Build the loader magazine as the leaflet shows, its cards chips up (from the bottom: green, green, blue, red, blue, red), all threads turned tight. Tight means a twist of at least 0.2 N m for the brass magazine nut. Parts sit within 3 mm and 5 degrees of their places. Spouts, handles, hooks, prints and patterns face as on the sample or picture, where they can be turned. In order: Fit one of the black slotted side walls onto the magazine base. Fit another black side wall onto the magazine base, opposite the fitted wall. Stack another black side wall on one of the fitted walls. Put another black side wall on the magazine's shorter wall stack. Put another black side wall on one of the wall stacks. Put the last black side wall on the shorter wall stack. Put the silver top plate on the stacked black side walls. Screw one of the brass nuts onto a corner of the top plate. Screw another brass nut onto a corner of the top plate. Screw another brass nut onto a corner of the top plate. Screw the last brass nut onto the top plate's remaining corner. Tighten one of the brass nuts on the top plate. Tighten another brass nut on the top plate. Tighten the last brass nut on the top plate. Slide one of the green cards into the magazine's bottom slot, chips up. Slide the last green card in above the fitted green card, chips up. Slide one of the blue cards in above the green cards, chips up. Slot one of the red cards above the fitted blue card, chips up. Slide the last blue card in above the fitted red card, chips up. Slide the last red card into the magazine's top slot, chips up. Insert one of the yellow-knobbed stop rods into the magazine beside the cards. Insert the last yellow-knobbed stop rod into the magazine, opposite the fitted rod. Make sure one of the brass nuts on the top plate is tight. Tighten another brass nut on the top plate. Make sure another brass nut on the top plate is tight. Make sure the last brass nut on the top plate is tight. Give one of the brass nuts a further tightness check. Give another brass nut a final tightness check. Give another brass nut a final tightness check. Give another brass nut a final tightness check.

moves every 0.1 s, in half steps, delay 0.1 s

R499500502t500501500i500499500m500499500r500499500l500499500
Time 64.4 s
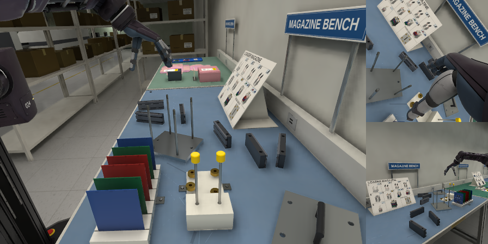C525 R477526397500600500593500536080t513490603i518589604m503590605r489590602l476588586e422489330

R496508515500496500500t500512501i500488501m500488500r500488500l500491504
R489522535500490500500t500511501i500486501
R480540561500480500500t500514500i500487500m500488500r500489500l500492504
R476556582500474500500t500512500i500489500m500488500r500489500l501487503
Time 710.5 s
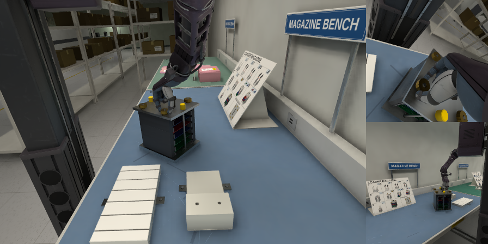C525 R483560398501600500420500560013t513521605i513557606m505536562r492534555l482533550e501473337

R499500502500520500500t501511497i501489497m500500498r500500499l501500498e493496489
R499498502500526500500t502519494i503482494m500500497r500500498
R499498502500526500500t502520494i503481493
R499498502500516500500t503521494i503480493m500500497r500500498l501500498
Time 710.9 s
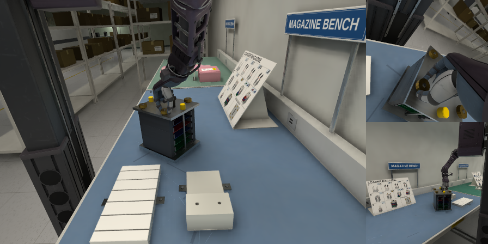C525 R483560398501600500430500571010t512522604i514556605m505536560r492534553l482533548e499472334

Rr500500498
R499498502500502500500m500500497r500500498l500500498
Rt504520493r500500498l500500498
hold
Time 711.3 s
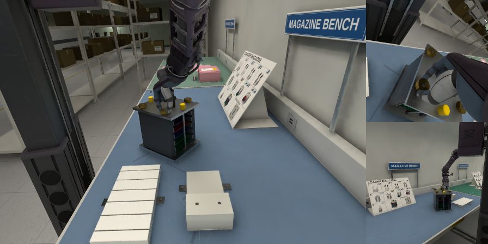C525 R483560398501600500432500573010t511523604i515556605m505536556r492534551l482533546e499472334

Rt506529487i503471486m500500498r500500498l500501498
Rt507535482i504465481m500500498r500500498
R497498503500502500500t507536482i505464480
R497498503500508500500t508536481i507464480m500501498r500501498l500501499
R497498503500514500500
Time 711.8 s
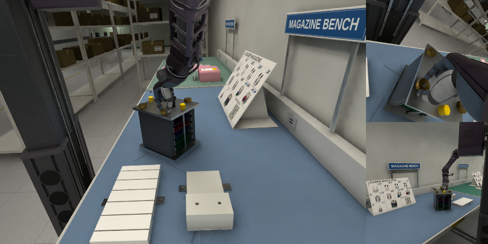C525 R483560398500600500433500574009t511524604i513555605m505537554r492534548l482534544e498472333

R497498503500516500500
R499498504500514500500
hold
Rt510537481r499501499l500501499
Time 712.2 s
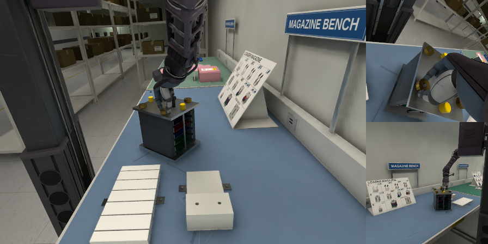C525 R483560398500600500440500580010t509524604i513555605m505537553r492535548l482534543e497472332

hold
hold
R500498503498504499500
R500498503498508499500
R500498503500510500500
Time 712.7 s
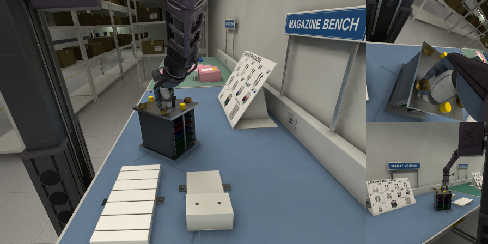C525 R483560398500600500441500581010t509524604i513555605m505537553r491536547l482535542e497472332

R500498503501508498500t512537481r500501500
R500498503500506500500
hold
R500498503500502500500
